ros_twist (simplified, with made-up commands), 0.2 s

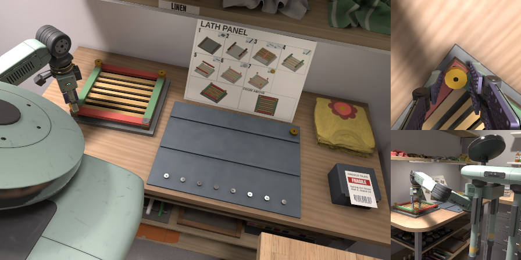R 567 238 882, 0 0 -100, 71 70 0, 37. Base. Camera -45 -306 1682, 62 12 -77, 28 -96 8

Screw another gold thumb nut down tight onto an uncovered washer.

twist: {linear: {x: 0.000, y: 0.000, z: 0.000}, angular: {x: 0.00, y: 0.00, z: 0.00}}
gripper: {position: 0.018}
cmd_vel: {linear: {x: 0.000, y: 0.000}, angular: {z: 0.00}}
